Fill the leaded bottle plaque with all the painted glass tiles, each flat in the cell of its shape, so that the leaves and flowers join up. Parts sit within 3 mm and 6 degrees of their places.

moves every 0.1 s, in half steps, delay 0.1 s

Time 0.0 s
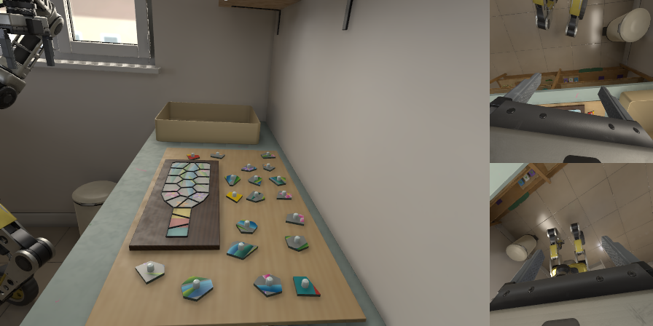C523 R340527397500600500477500403110e290493349 L352527464500600500523500597110e328495528

hold
B505500500
B517500498
B533500496
B546500495
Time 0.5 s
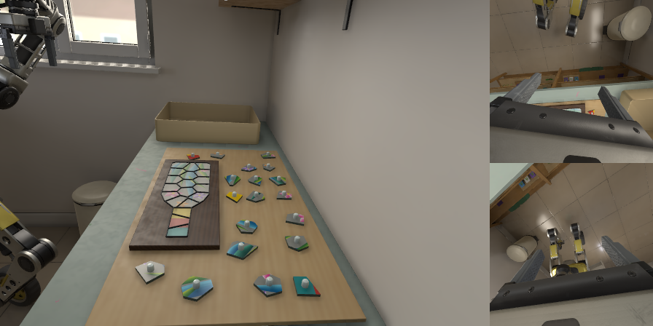C523 R346527395501600500477500403110e297493347 L359527462500600500523500597110e335495526

B554500495
B555500494
B551499495
B541499496
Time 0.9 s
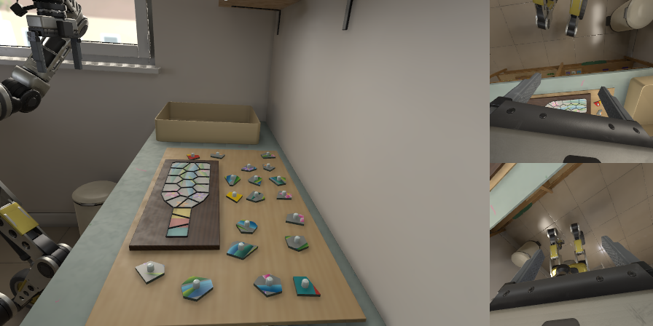C523 R366527389500600500475500403110e312493343 L379527456500600500525500597110e353495521

B526500497
B510500498
B504500493
B509500481
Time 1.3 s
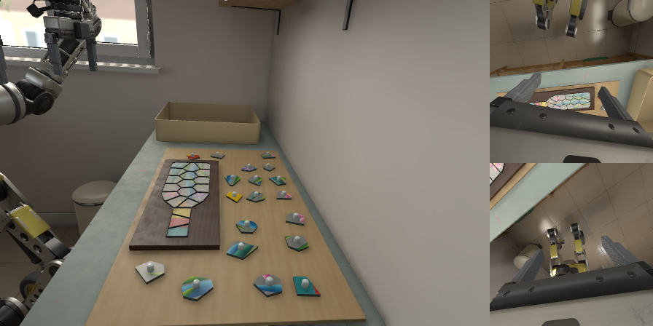C523 R375527386500600500474500403110e324493339 L389527452500600500526500597110e366495517

B518500467
R503502497 B526499456
B532498446
L500500497 B538498437
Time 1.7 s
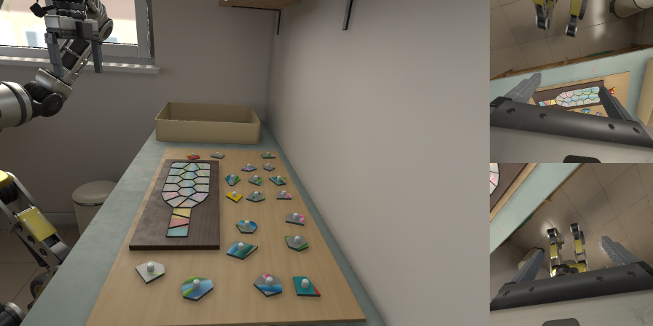C523 R377527374500600500462500407110e321493334 L400527438500600500538500593110e386495505

B542498430
B544497426
B545497423
R499500499 B545497423
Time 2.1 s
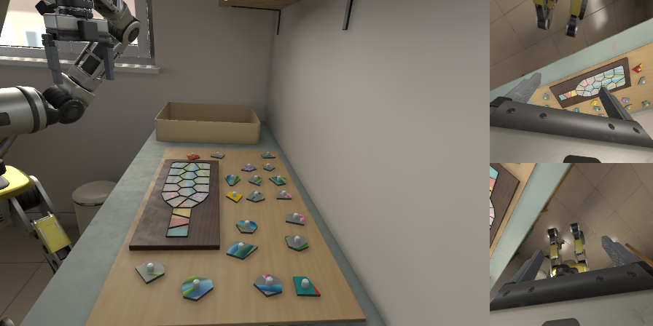C523 R380527353500600500443500418110e316493326 L416527410500600500557500582110e417495479

B543497425
B541497430
B537497436
L500500500 B532498445
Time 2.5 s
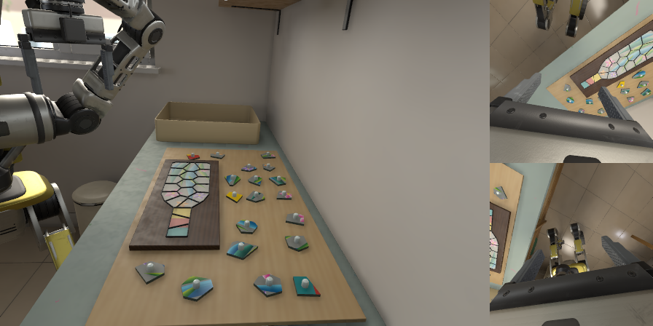C523 R378527334500600500428500430110e311493321 L424527384500600500572500570110e435495455

B526499455
B520500467
B512500479
R501500501 L500500503 B505500491
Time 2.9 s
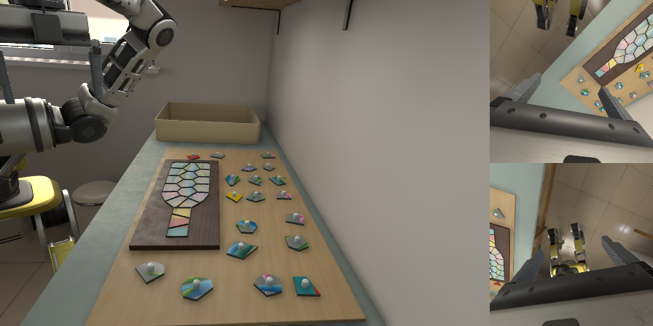C523 R375527323500600500420500440110e306493318 L427527366500600500580500560110e448495432

hold
hold
hold
hold
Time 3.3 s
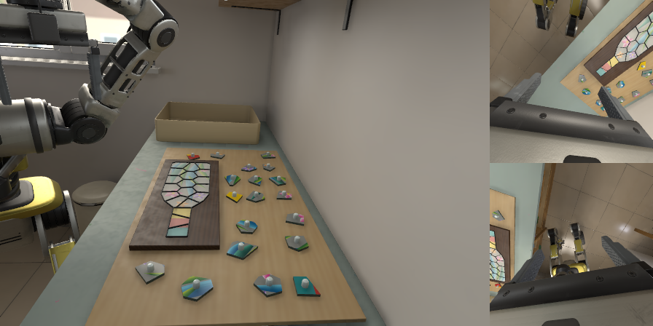C523 R374527322500600500420500440110e305493317 L427527366500600500580500560110e449495430

L514508497500498500460
L534520495499494499460
L564538491497486497460
L589552486494480497463
L611564484496478496500e537538515
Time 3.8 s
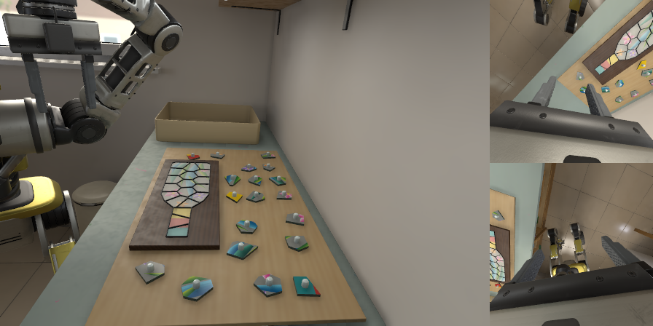C523 R374527322500600500420500440110e305493317 L437533364501600499576500565042e455500432

L620570483496476496500e534538512
L623570480494474494500e532538507
L623572480494474494500e538548499
L623572480496474493500e538552493
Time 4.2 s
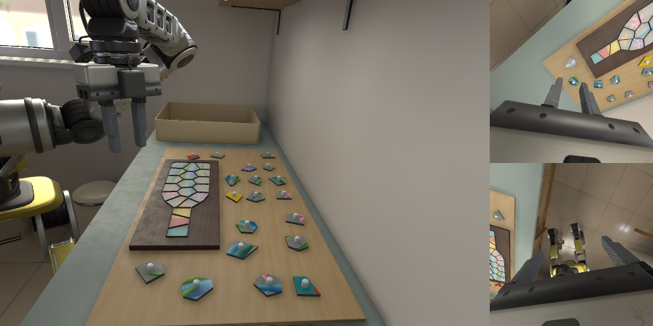C523 R374527322500600500420500440110e305493317 L462547360505600496563500578033e463509433

L625572482496474493500
L625570482494474491500e530548482
L625572482494474491500e526546475
L626572480497474491500e520540466
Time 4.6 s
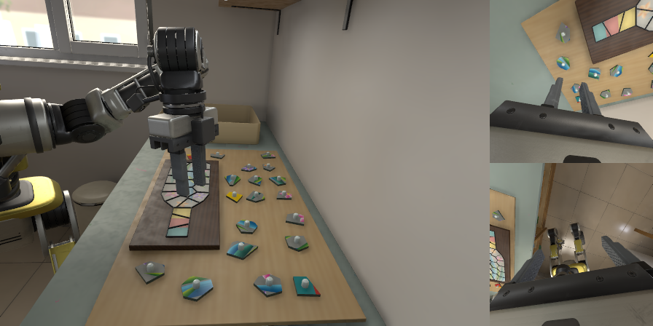C523 R374527322500600500420500440110e305493317 L489563357510599494547500588033e469520430

L625570479497474491500e519544456
L625570479497476491500e515546446
L623572480497476491500
L613564482497476491500
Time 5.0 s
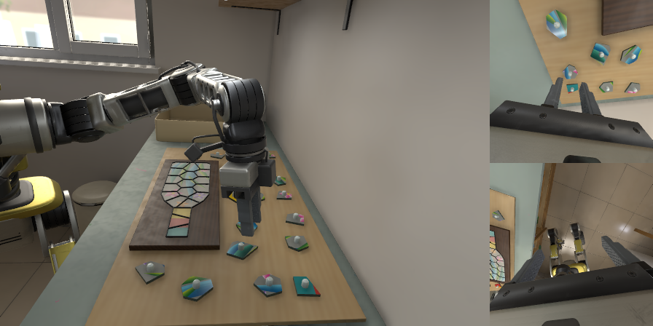C523 R374528322500600500420500440110e305493317 L512577354516599495531500595033e472527422

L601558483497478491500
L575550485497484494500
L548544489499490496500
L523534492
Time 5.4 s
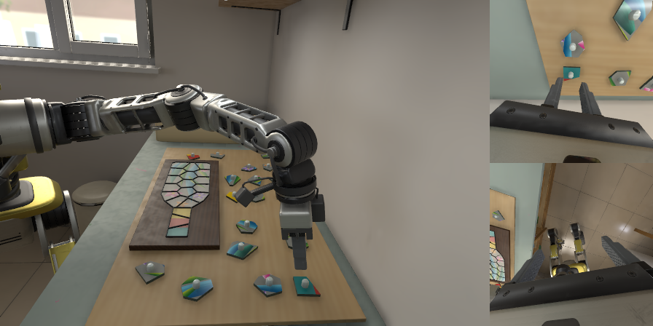C523 R374527322500600500420500440110e305493317 L535591351521598497516500599033e472539403

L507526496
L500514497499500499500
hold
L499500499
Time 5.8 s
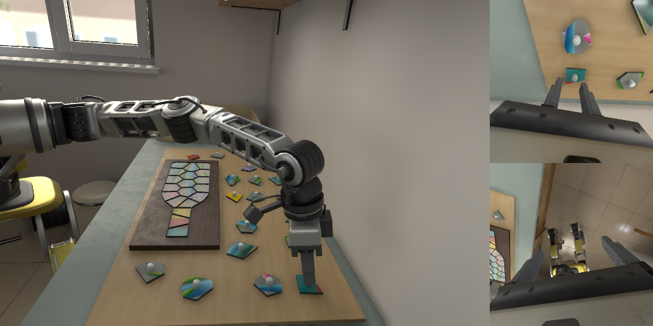C523 R374527322500600500420500440110e305493317 L536596351522598497514500599033e472541402

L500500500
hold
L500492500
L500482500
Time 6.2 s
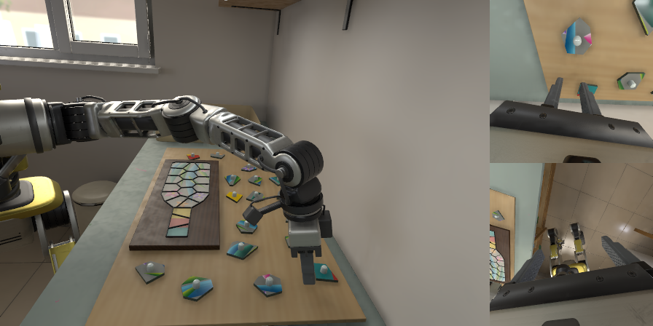C523 R374527322500600500420500440110e305493317 L536595351522597497514500599033e472541402

L503478500500506500500
L506480503500512500500
L508484506500524500500
L513488510500534500500
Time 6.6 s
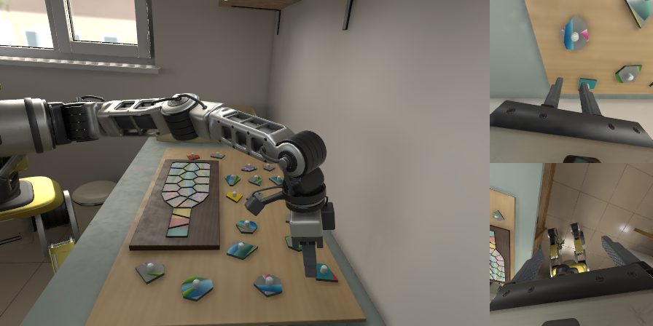C523 R374527322500600500420500440110e305493317 L537591351522597495521500598033e472539402

L513502510500530500500
L508516506500520500500
L504524501500510500500
L501524501
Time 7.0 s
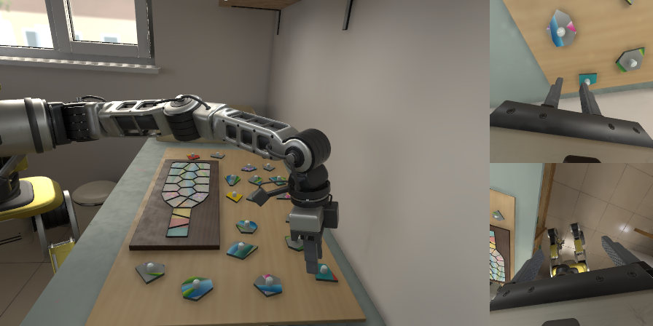C523 R374527322500600500420500440110e305493317 L539593353521597491539500592033e472541404

L500516500
L500506500
hold
hold
L500492500
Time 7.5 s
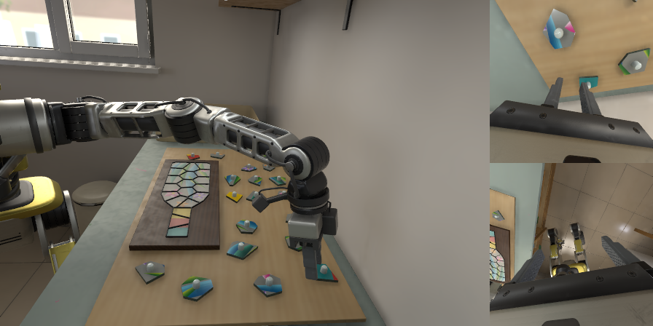C523 R374527322500600500420500440110e305493317 L539595353521597491540500592033e473542404

L501484501
L506480506499494499500
L515480513497488494500
L531482526496476490500
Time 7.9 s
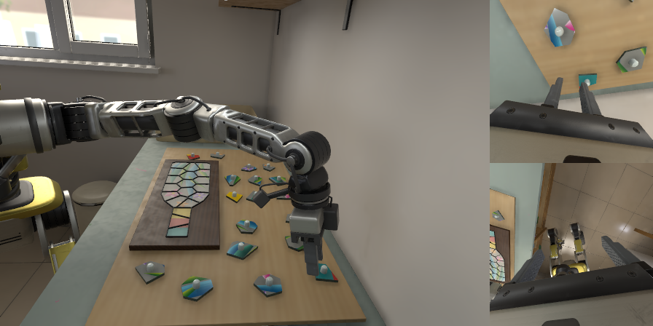C523 R374527322500600500420500440110e305493317 L540593353521597491538500592033e473541404

L541488536496466487500
L535504530497470489500
L522518517499480493500
L511524509
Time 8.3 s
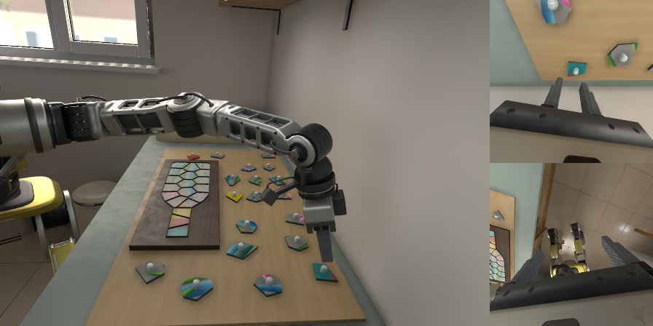C523 R374527322500600500420500440110e305493317 L547590359530595494519500598033e473540407

L503524503
L500514500
hold
hold
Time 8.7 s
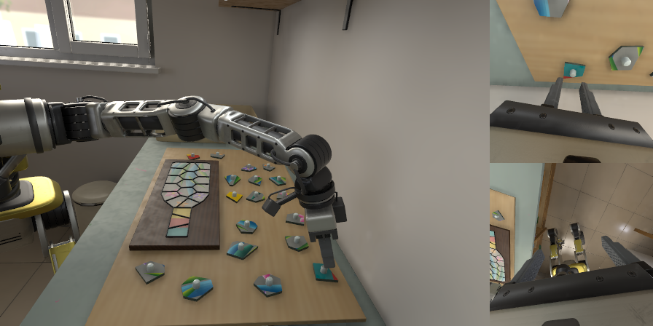C523 R374527322500600500420500440110e305493317 L548595360532595495515500599033e474542408

L500516500
L500530500
L499532501
L500524500
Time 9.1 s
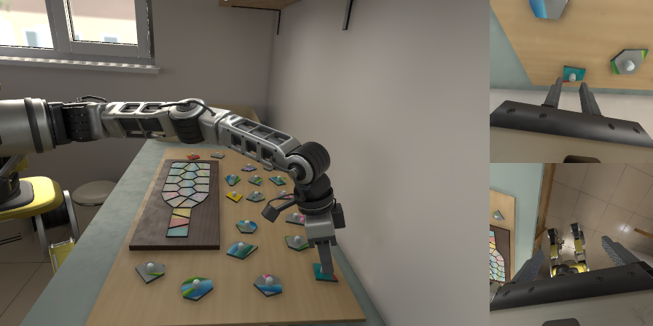C523 R374527322500600500420500440110e305493317 L548599360532595495515500599033e474543408

L501514501
L500508500500498500467
hold
L500502500
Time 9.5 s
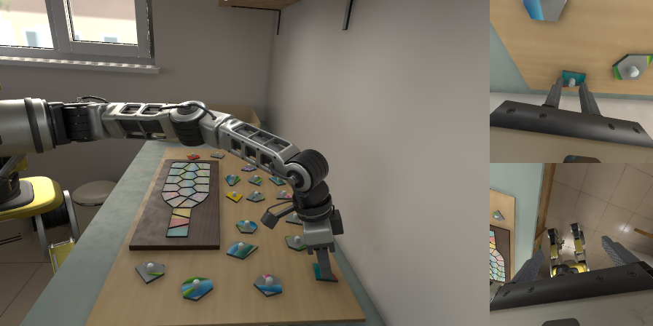C523 R374527322500600500420500440110e305493317 L548602361532595495514500599016e474545408

hold
L500498500
L500482500
L499464501
L484456504499490499500
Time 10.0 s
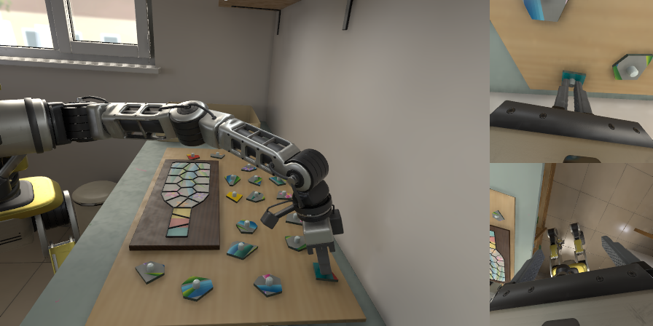C523 R374527322500600500420500440110e305493317 L548599361532595495514500599012e474543408

L466458511500478500500
L439466523500462500500
L416476529501446501500
L395488535501432501500e502486562
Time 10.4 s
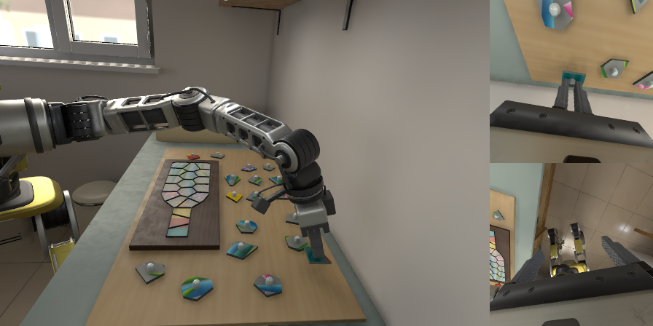C523 R374527322500600500420500440110e305493317 L538591364533594502493500600012e475534420

L379494539501422501500e501494555
L371498545499416501500e498488547
L362500545500412503500e497490537
L359502545500410503500e498496530
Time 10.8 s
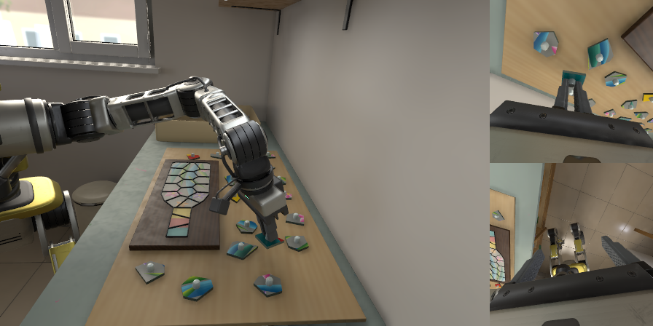C523 R374527322500600500420500440110e305493317 L512590372527595519440501580012e474533431

L359502545501410501500e498498527
L364500544501414501500e497498525
L372500541501418504500e497500525
L398504533501434504500
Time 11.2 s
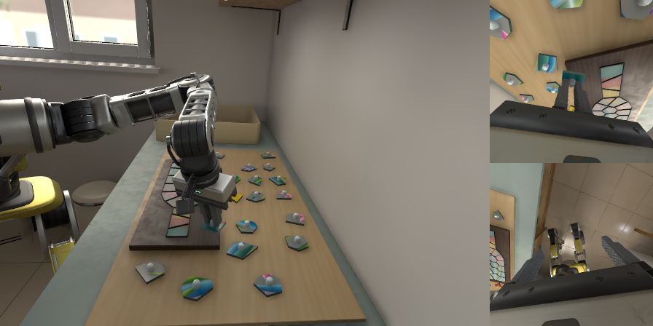C523 R374528322500600500420500440110e305493317 L483590381511595530404501529012e474532437

L430510523500454503500
L460512511501474501500
L483512503
L496510499
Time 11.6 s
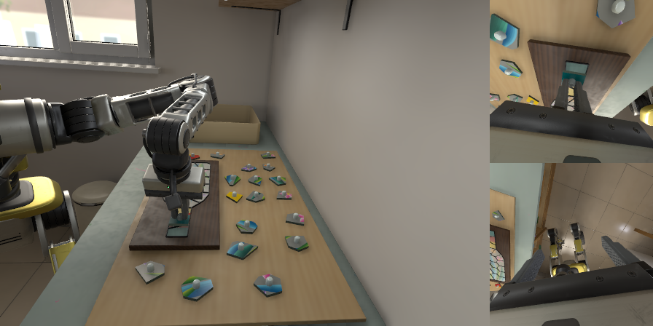C523 R374527322500600500420500440110e305493317 L470592385500595533400500500012e474533439

L500506500499500501500
hold
hold
hold
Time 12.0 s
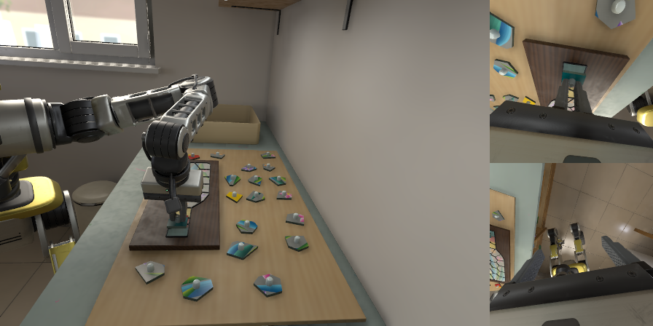C523 R374527322500600500420500440110e305493317 L470593385499595532400500499012e474534439

L501512499
L500524500
L500526500
L500518500
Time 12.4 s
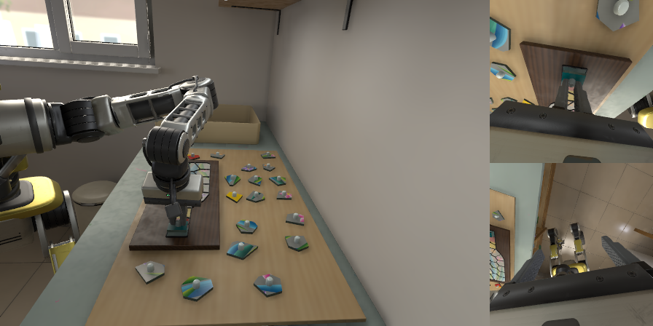C523 R374527322500600500420500440110e305493317 L470596385499595532400500499012e474535439

L500512500
L500508500
hold
hold
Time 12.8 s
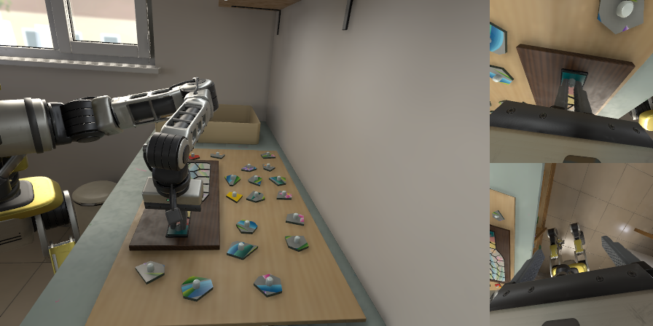C523 R374527322500600500420500440110e305493317 L470598385500595532400500499012e474536438

L500502500500500500510
hold
hold
hold
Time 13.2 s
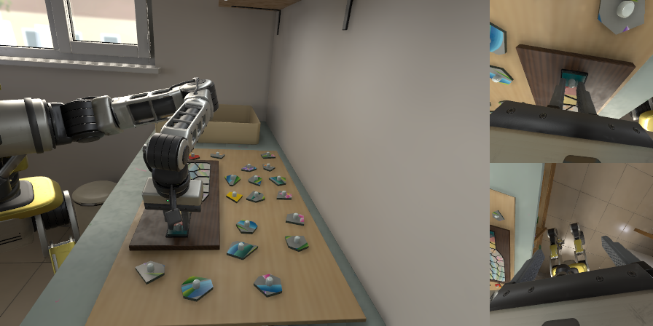C523 R374527322500600500420500440110e305493317 L470599385500595532400500499022e474536438

L500492500
L500480500
L503470509
L510468521499504501500
L522474548496512501511
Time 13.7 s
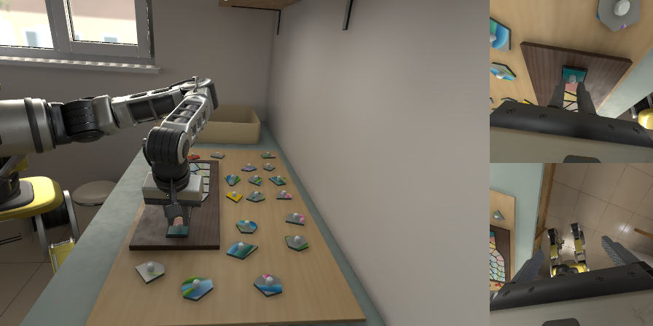C523 R374527322500600500420500440110e305493317 L470595385500595532400500499022e474535440

L537480581493518498500
L536488582493518498500
L522496554496512501500
L514498528499508501500
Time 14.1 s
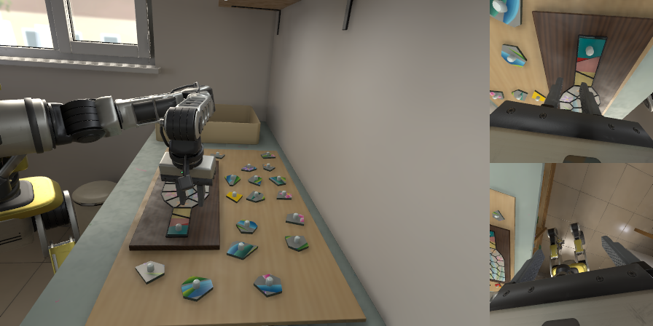C523 R374527322500600500420500440110e305493317 L476590400503596527401500510033e470543456

L511500523500506500500
L510500521499504499500
L510500521497504500500
L510500521499504501500
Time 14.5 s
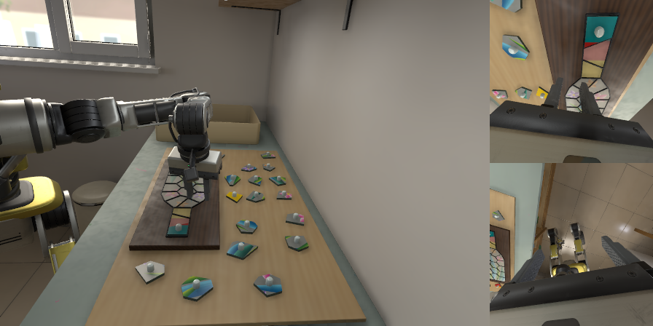C523 R374527322500600500420500440110e305493317 L479590406504597525401500515033e468548463

L511500523499506501500
L511500523497506500500
L510502521497506500500
L508502520
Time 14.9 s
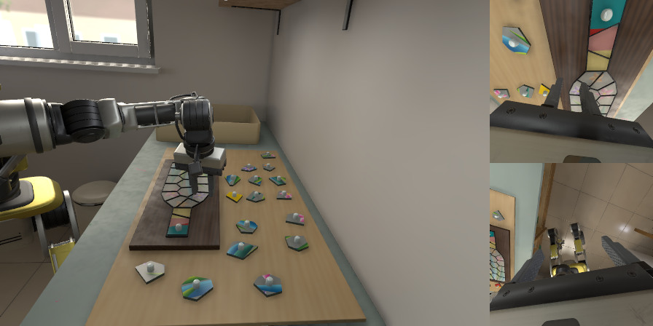C523 R374527322500600500420500440110e305493317 L481590410504597524402500519033e466551467

Re500500500 L512500527499506501500e486510522
L525500551496512501500e470514546
L536500580493518501500e453520560
L541500591493520501500e443518567
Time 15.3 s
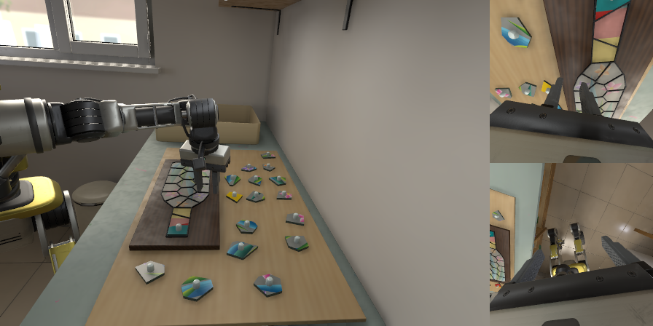C523 R374527322500600500420500440110e305493317 L484591417505598521403499525033e462555472

L545502601491524503500e434504567
L552502617490528504500e427486566
Re501498501 L556500627489528506500e429468556
L556500627489530506500e440454539
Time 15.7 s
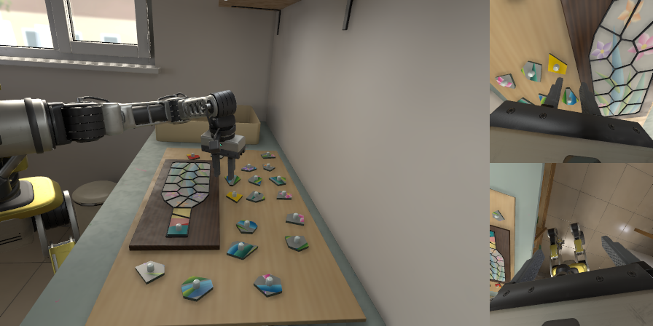C523 R374527322500600500420500440110e305493317 L495591443505599512410499543033e444553489

L556500624490530504500e457462525
L555500622490530504500e480486511
L554502615491528506500
L547506600493524507500
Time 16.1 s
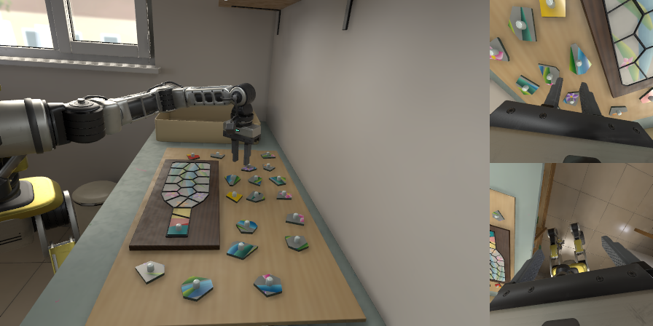C523 R374527322500600500420500440110e305493318 L505590467503600504419500559033e438549492

L532514570496518504500
L518522541497512503500
L510528516
L506526503
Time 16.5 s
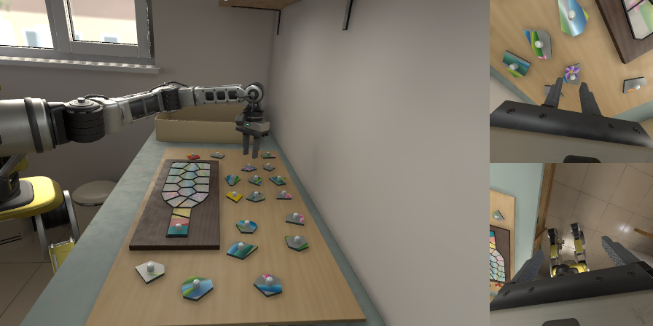C523 R374527322500600500420500440110e305493317 L512594484500600499428500570033e441549491

L501516499
hold
hold
L499502499
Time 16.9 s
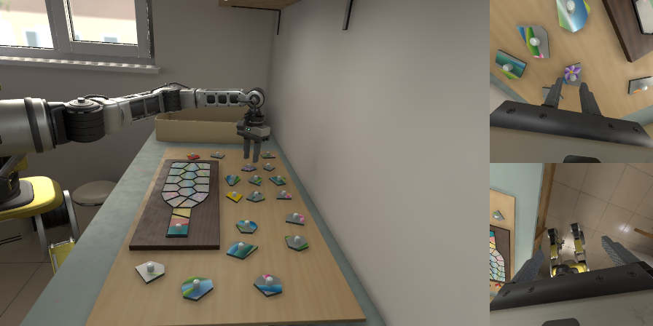C523 R374527322500600500420500440110e305493317 L513596484500600500428500570033e441549491

L494512497
L492524497
L494528497
L499522499
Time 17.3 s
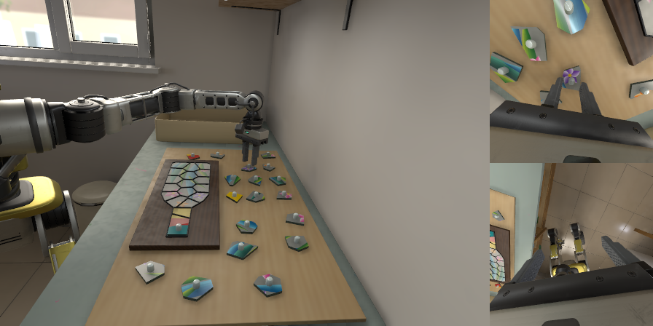C523 R374527322500600500420500440110e305493317 L512601483500600500428500570033e440549491

L500514500e503510500
L500508500500502500467
hold
hold
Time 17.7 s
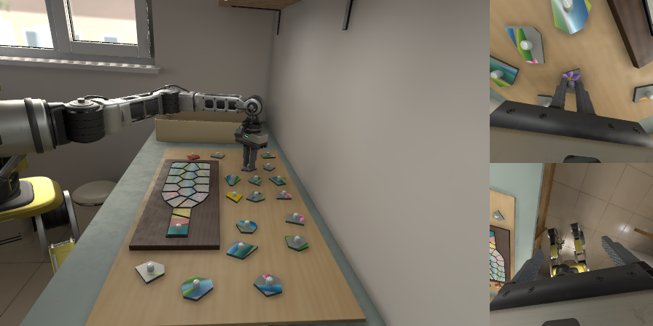C523 R374527322500600500420500440110e305493318 L512603483500600500429500570012e440551491

hold
L500498500
L500482500
L499466499500498500500
L496456493500488500500
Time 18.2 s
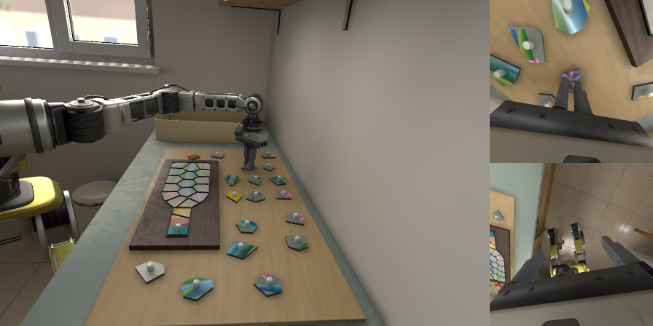C523 R374527322500600500420500440110e305493318 L512600483500600500429500570012e440550491

L490458484500474500500
L482466470500450500500
L472474457500428500500e486502508
L468486447500414500500e486504508
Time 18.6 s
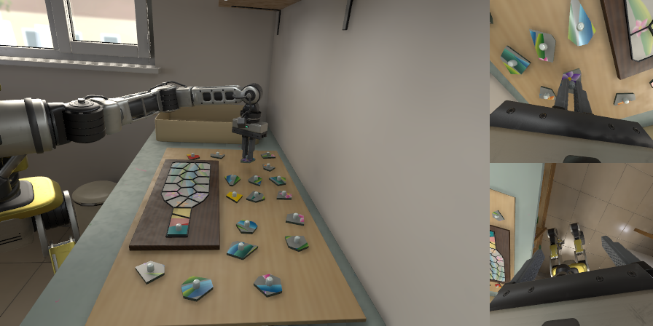C523 R374527322500600500420500440110e305493318 L508591477500600500409500541012e438549492

L465496442500406500500e487500507
L464500440499402501500e487502507
L463500442499402501500e493504504
L464500440499400501500
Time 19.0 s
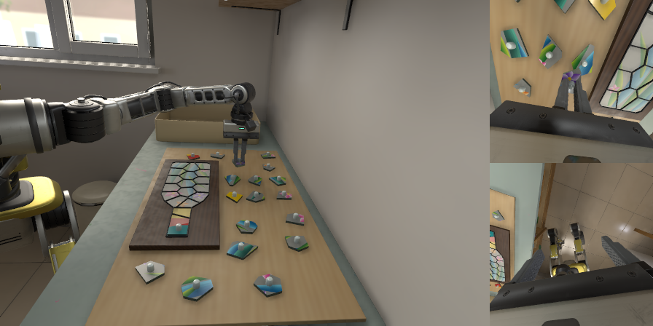C523 R374527322500600500420500440110e305493318 L501591466500600500402500481012e436549493

L464502440500400500500
L464500440500400500500
L465500442500402500500e506500497
L464500440499402501500e506500497
